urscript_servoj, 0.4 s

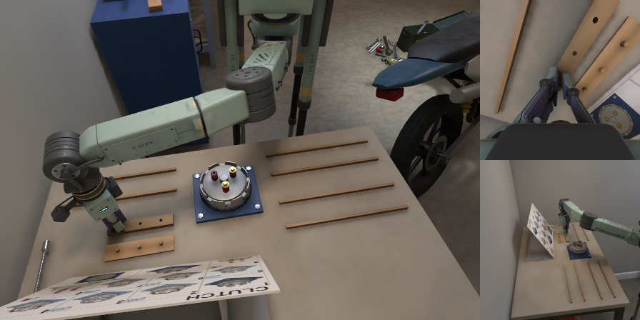R joints 3 106 100 65 71 88 -18, 747 -367 32, 0 0 -100, 74 67 0, 6. Torso joints 619. Base. Camera 1059 -29 661, -63 -7 -77, -7 100 -4
servoj([0.0494, 1.8516, 1.7522, 1.1392, 1.2418, 1.5311, -0.3219])
rq_move(242)
set_torso([0.619])
set_base([0.000, 0.000, 0.0000])

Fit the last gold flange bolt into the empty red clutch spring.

servoj([0.0526, 1.8851, 1.7377, 1.1203, 1.2177, 1.5652, -0.3722])
rq_move(254)
